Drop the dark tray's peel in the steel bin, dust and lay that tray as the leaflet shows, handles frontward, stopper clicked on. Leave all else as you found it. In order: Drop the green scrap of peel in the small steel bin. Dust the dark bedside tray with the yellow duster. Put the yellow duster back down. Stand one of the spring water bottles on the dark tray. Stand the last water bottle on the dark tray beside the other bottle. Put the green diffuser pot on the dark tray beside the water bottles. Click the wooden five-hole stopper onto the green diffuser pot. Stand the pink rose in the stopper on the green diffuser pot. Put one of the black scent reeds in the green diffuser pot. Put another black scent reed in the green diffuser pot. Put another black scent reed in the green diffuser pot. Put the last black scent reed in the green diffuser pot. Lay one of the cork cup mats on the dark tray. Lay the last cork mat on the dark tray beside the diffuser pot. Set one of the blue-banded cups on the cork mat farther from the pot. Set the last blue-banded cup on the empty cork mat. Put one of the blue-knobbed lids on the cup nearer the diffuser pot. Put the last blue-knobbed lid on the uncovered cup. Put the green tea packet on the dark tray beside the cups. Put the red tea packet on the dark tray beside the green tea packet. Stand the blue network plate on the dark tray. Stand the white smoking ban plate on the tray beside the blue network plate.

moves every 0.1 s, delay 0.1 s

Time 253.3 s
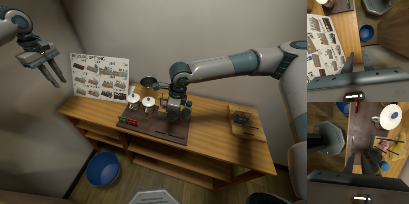C548 R525631339500600500529500596024e606549335 L385598367500600500471500404030e351547290

R570496491
R571497493e562498452
R571498495
R571499497
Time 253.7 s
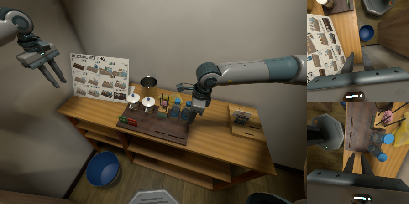C548 R549630337500600500530500596024e628549321 L385598367500600500471500404030e351547290

R571500499
R571500502
R571501505
R570502507e532503449
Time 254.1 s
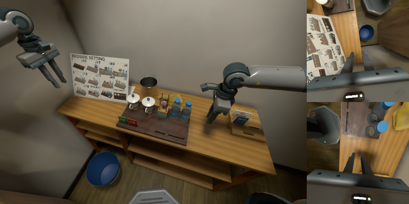C548 R572631337500600500529500596024e646550302 L385598367500600500471500404030e351547290

R570504509e527503453
R569504511e521503458
R569505512e517503463
R568506513
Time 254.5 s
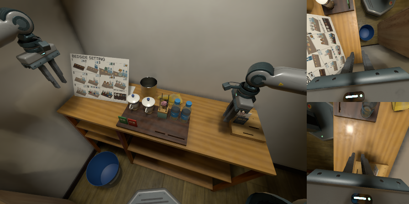C548 R595632341500600499530501596024e656551285 L385598367500600500471500404030e351547290

R568506514
R567507514
R564508514
R554510511
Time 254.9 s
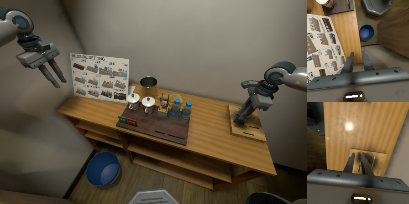C548 R615634345500600499530501596024e660552274 L385598367500600500471500404030e351547291

R540510508
R524507504
R511503502501501500500
hold
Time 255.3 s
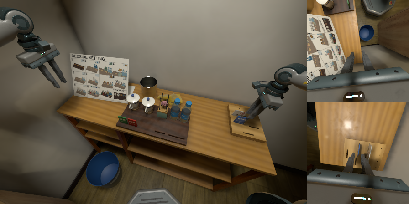C548 R630637348500600499530501596024e661553271 L385598367500600500471500404030e351547291

hold
R499499499
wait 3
R498499499
R497499499
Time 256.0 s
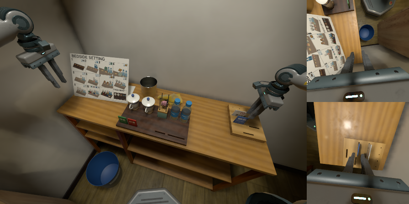C548 R631638349500600500530500595024e661554271 L385598367500600500471500404030e351547291

hold
hold
hold
R494503500
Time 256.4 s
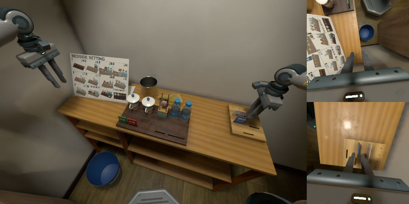C548 R631638349500600500530500595024e661554271 L385598367500600500471500404030e351547291

R489508502
R487518502
R490525502
R495526500
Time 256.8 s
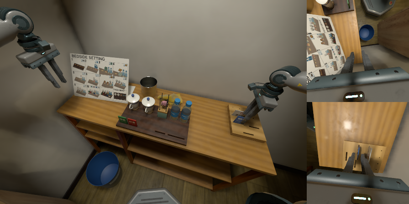C548 R628641349500600500530500595024e660554273 L385598367500600500471500404030e351547291

R498521500
R499513499
hold
R500501499
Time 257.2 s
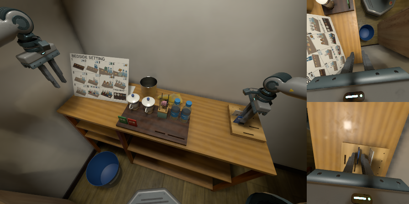C548 R627649350500600500530500595024e660556275 L385598367500600500471500404030e351547290

hold
hold
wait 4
R500498499500499499476
hold
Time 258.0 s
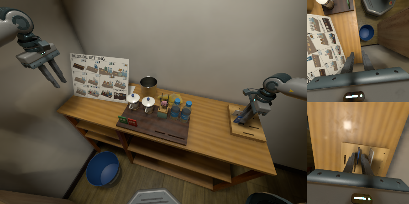C548 R627649350500600500530500595024e660556275 L385598367500600500471500404030e351547290

hold
R500499499500500500500
R500494499e500496502
R500484499e501493499
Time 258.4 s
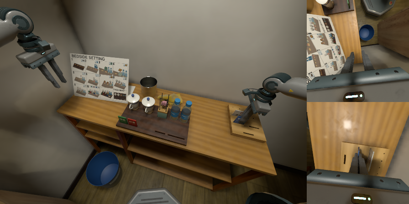C548 R627649350500600500530500596003e660556275 L385598367500600500471500404030e351547290

R499468499
R498453499
R488447497
R472450495
